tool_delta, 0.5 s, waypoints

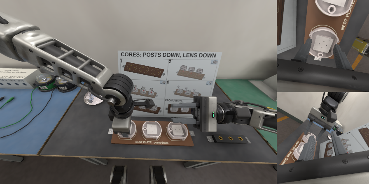R 124 269 165, -100 -1 0, 0 -71 71, 38. L -47 363 158, 0 100 0, -4 0 -100, 52. Base. Head 0 46. Camera 1217, 0 72 70, 100 0 0

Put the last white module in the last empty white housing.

R500499510 L494496476
